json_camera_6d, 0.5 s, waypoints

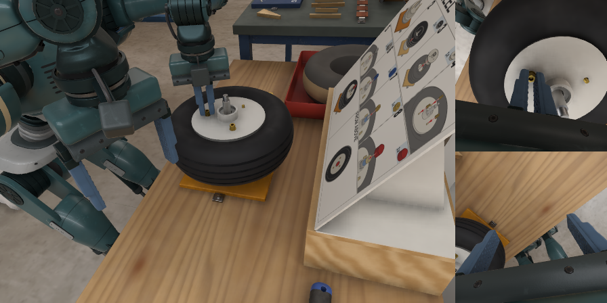R -117 29 405, 11 75 65, -73 50 -46, 97. L -45 -93 686, 10 76 65, 99 -13 0, 9. Base. Camera 529, -10 -75 -65
{"right": {"position": [-0.117, 0.029, 0.405], "rotation": [0.672, 0.425, -0.606, -0.732, 0.502, -0.461], "gripper": 0.097}, "left": {"position": [-0.045, -0.093, 0.686], "rotation": [-0.082, -0.643, 0.761, 0.992, -0.127, -0.001], "gripper": 0.009}, "base": [0.000, 0.000, 0.000]}

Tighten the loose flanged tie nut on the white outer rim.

{"right": {"position": [-0.116, 0.029, 0.405], "rotation": [0.673, 0.425, -0.606, -0.732, 0.502, -0.461], "gripper": 0.097}, "left": {"position": [-0.045, -0.093, 0.687], "rotation": [-0.126, -0.637, 0.761, 0.987, -0.155, 0.033], "gripper": 0.024}, "base": [-0.001, 0.000, 0.000]}
